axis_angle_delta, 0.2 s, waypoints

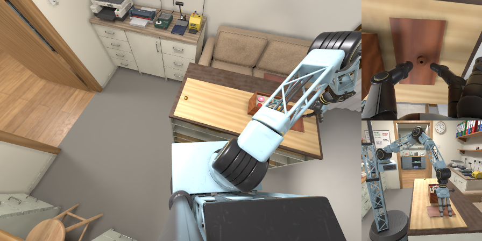R 428 -698 73, 0 0 -100, -31 -95 0, 42, tips 0 -34 176, 30 125 157, 0 31 178, -30 124 157. Camera 1 200 952, 43 -2 -90, -5 -100 0

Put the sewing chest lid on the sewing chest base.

position: -0.2 0.2 -1.4; gripper: 3.3; thumb: 0.0 0.5 0.0; index: 0.0 0.1 0.0; middle: 0.0 -0.5 0.0; ring: 0.0 0.0 0.0
